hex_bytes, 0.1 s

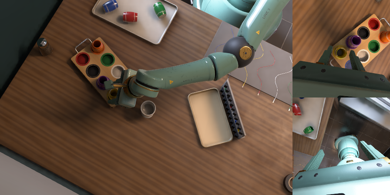R 131 1095 859, 0 100 0, -16 0 99, 110. L -57 1270 345, -49 87 9, 18 -1 98, 52. Camera 1324, 4 97 25, 100 -4 0

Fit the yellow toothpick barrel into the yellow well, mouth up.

80080080080080080000083C80D769800800800590
